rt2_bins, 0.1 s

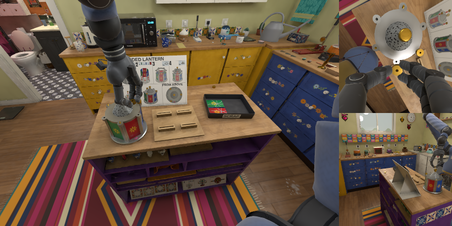R 575 53 234, 8 -6 -99, 86 -50 10, 12, tips 0 -18 176, 15 18 177, -15 16 177. Camera 137 -18 555, 72 -13 -68, -18 -98 0

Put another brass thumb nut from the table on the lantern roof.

0 121 143 124 127 127 162 255 128 128 128 128 128 128 128 128 128
